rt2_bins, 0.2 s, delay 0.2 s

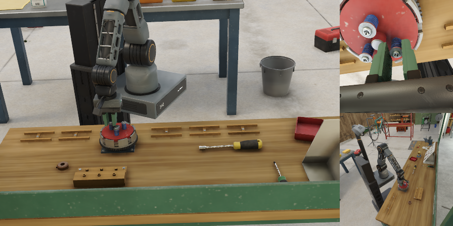R 118 -328 895, 1 0 -100, -91 -41 -1, 19. Base. Camera 1025 -1490 1740, -43 76 -49, 88 47 -4

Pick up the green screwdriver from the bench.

0 128 128 129 128 128 128 164 128 128 128
